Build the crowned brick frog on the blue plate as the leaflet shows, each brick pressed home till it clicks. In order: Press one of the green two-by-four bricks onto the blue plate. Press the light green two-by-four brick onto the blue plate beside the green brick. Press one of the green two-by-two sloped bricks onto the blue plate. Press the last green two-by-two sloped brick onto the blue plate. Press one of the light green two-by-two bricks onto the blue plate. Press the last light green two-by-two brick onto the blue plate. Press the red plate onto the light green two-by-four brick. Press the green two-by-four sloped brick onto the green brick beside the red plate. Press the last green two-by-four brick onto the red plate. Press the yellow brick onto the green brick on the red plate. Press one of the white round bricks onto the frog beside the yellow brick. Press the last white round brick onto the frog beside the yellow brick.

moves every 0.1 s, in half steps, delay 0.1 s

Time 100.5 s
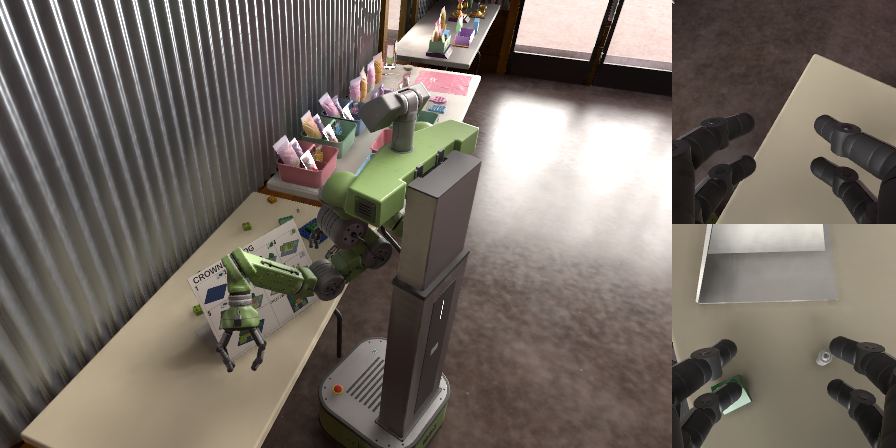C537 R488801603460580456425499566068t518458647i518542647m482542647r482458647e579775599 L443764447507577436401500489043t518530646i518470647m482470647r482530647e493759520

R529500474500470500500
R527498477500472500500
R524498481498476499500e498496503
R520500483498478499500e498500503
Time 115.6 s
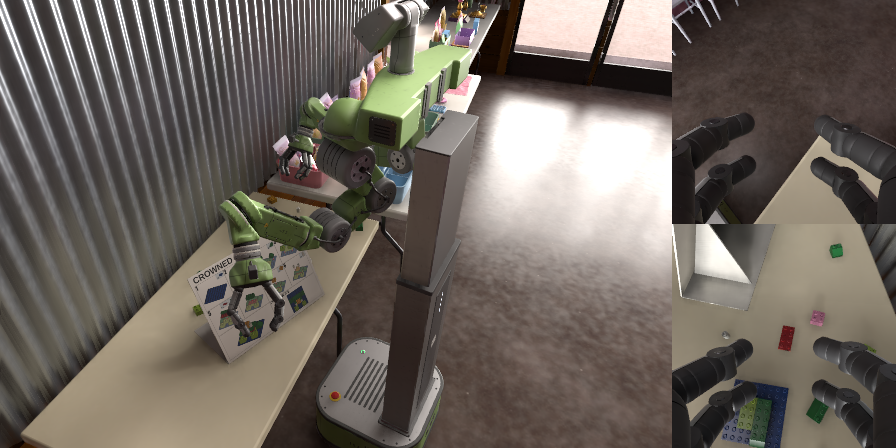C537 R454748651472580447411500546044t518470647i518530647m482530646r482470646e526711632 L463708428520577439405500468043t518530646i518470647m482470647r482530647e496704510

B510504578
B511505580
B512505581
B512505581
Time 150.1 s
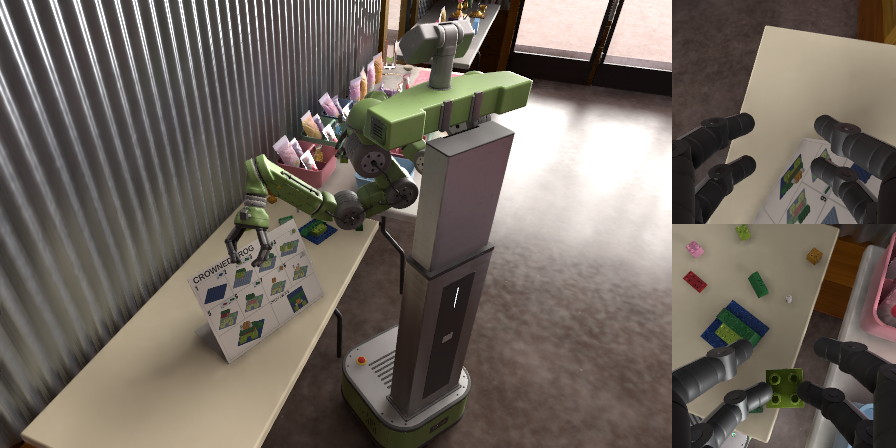C537 R503745690450586500499500600044t518470647i518530647m482517645r482483645e584725641 L439730507487577437402500520043t518530646i518470647m482470647r482530647e509725562

R503544500e500544500 L503542500e500544500
R503540500e500542500 L503538500e498542499
R503538500e500542500 L504538498e500542500
R503538500e500542500 L504540498e500542500
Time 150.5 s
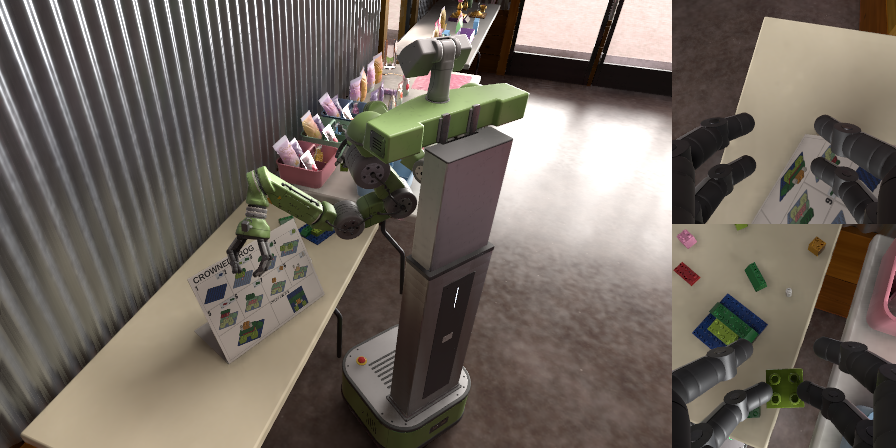C537 R503756690450586500499500600044t518470647i518530647m482517645r482483645e584736641 L439740507487577437402500520043t518530646i518470647m482470647r482530647e509736562

R504540498e500542500 L501542498e500542500
R503540500e500542500 L501540498e500540500
R501540498e500542500 L503540500e500540500
R501540498e500542500 L503540500e500542500
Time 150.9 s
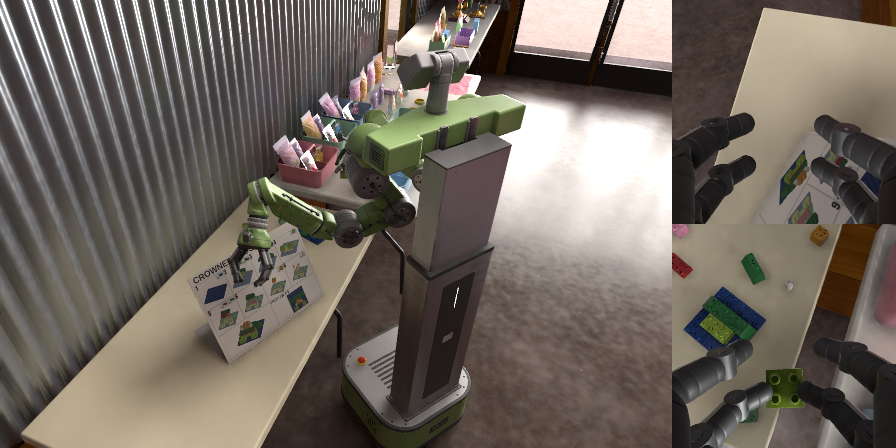C537 R503764690450586500499500600044t518470647i518530647m482517645r482483645e584743641 L439748507487577437402500520043t518530646i518470647m482470647r482530647e509743562

R503540500e500542500 L503540500e500542500
R503540500e500542500 L503540500e500542500
R503538500e500540500 L503536500e498540499
R503530500e499536502 L503530500e497536500
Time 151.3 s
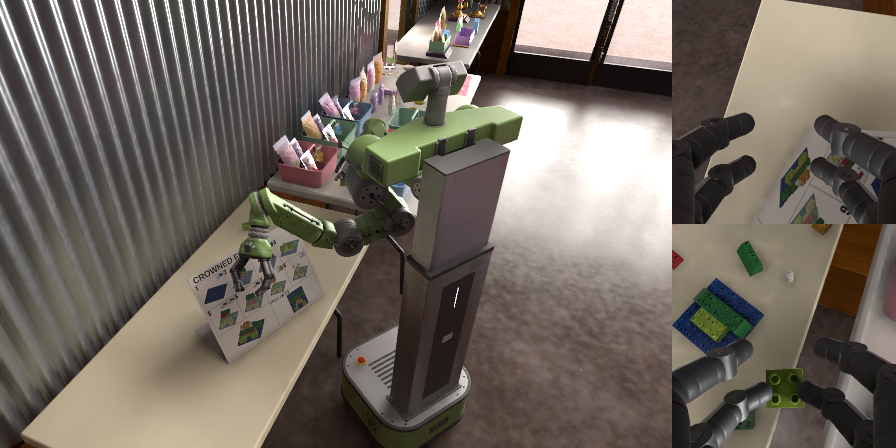C537 R503774690450586500499500600044t518470647i518530647m482517645r482483645e584754641 L439758507487577437402500520043t518530646i518470647m482470647r482530647e509754562

R503522500e498528503 L503522500e496528499
R501510498e499516502 L501512498e497516500
R501502498 L501502498
hold
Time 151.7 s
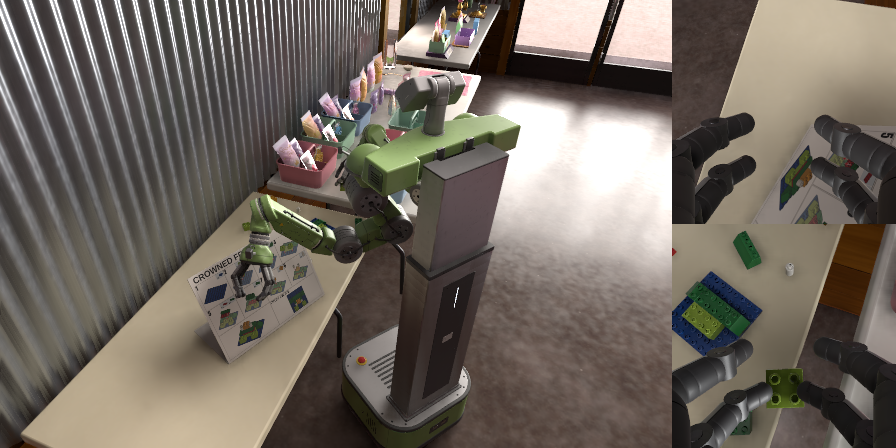C537 R503778690450586500499500600044t518470647i518530647m482517645r482483645e584758641 L439762507487577437402500520043t518530646i518470647m482470647r482530647e508758562

hold
R502502497500502500500
R497512483500512500500
R491526466500522500500
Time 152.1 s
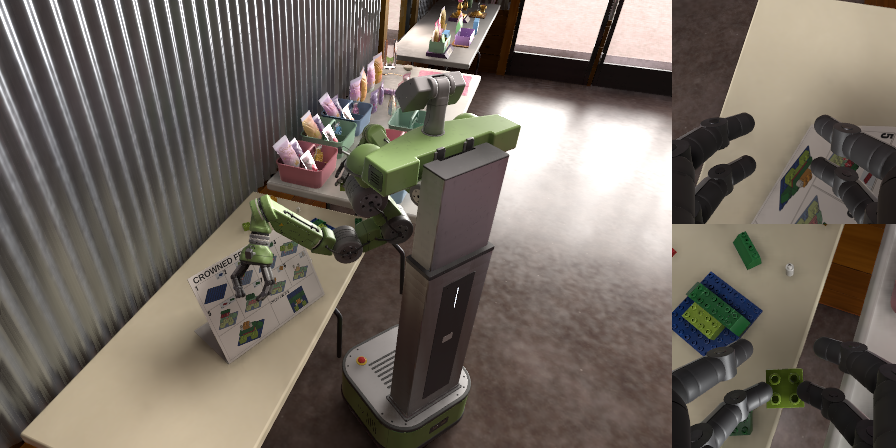C537 R503778690450586500500500600044t518470647i518530647m482517645r482483645e584758641 L439762507487577437402500520043t518530646i518470647m482470647r482530647e508758562

R487536450500530497500
R486540445500536497500
R486542445498536499500
R486540448500536500500
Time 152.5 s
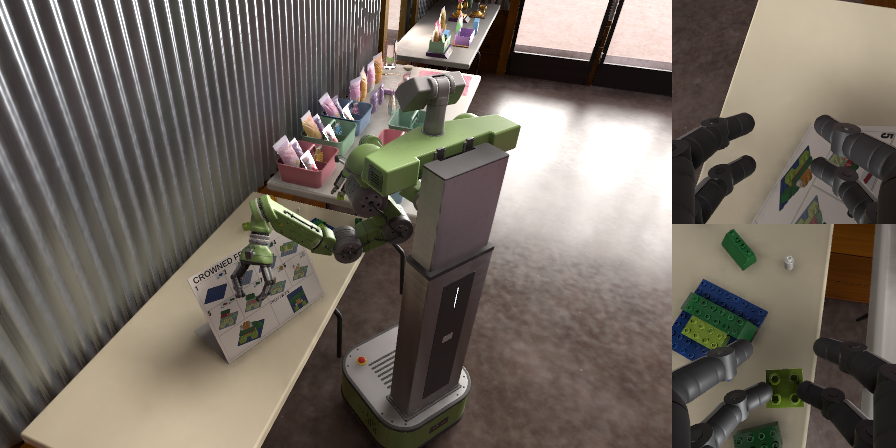C537 R500785681452587510521500598044t518470647i518530647m482517645r482483645e587763633 L439762507487577437402500520043t518530646i518470647m482470647r482530647e508758562

R487538450500534500500
R490534453500530500500
R489530457500526500500
R491528461499524502500
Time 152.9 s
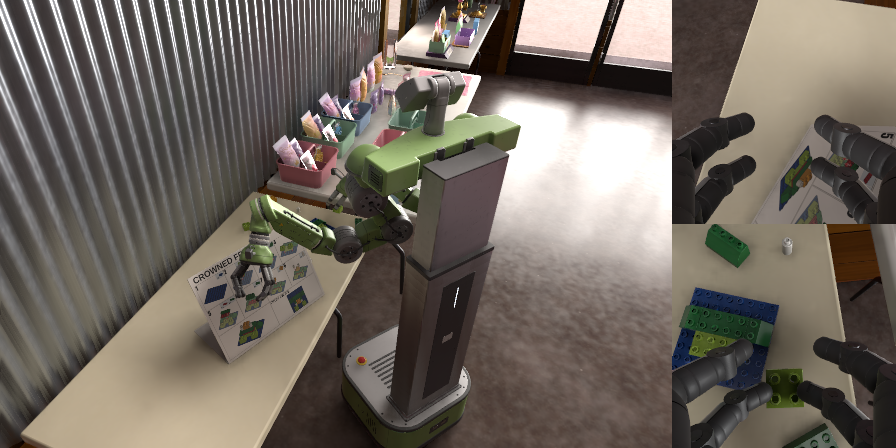C537 R497794669457587523547500588044t518470647i518530647m482517645r482483645e590766626 L439762507487577437402500520043t518530646i518470647m482470647r482530647e508758562

R492526467499522502500
R494522471500518500500
R495516476500514500500
R497514480500512500500
